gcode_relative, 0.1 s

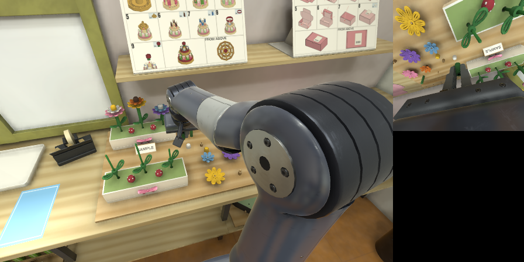R 507 60 189, 40 -3 -92, 6 100 0, 12. Base. Head -14 41. Camera 22 133 634, 73 -18 -66, -24 -97 0

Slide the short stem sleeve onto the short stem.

G91 G1 X-10.0 Y12.7 Z8.9 A-0.1 B0.2 C1.0 S0.2
